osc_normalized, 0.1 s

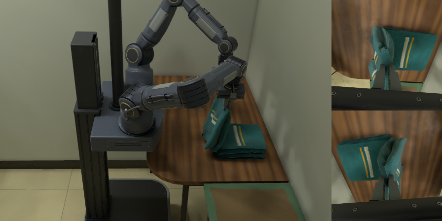R 444 -129 251, 0 18 -98, -100 1 0, 7. L 444 -21 251, 0 -18 -98, 100 -2 0, 7. Base. Camera 118 -1476 1163, 4 82 -57, 100 -3 3

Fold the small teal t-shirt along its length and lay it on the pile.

[0.041, 0.005, -0.034, 0.000, 0.000, 0.000, 0.88, 0.046, 0.003, -0.039, 0.000, 0.000, 0.000, 0.88, 0.000, 0.000, 0.000]
